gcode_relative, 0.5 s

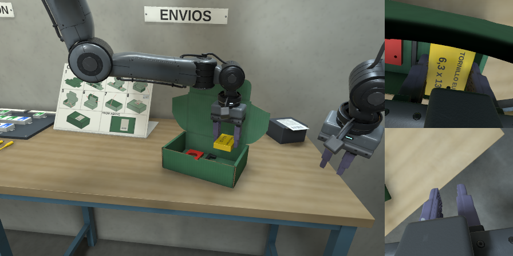R 333 -332 161, 35 13 -93, -1 -99 -14, 24. L 394 -35 107, 9 2 -100, 17 -98 0, 54. Base. Camera -241 -344 435, 76 53 -38, 58 -81 3

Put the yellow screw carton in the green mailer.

T2 G91 G1 X-11.5 Y-3.1 Z-30.3 A0.0 B0.0 C0.0 S52.3
